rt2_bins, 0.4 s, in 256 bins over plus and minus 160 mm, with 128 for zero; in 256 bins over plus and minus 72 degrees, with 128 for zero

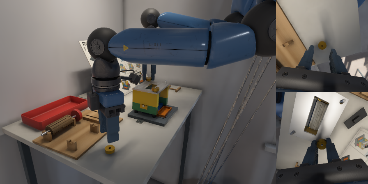R 430 -35 131, 0 -1 -100, 84 55 0, 25. L 388 297 63, -1 0 -100, -86 52 0, 43. Base. Camera 129 626 326, 44 -83 -34, -88 -47 2

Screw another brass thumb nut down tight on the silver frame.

0 128 128 128 128 129 42 214 128 128 128 128 128 128 139 128 128 128
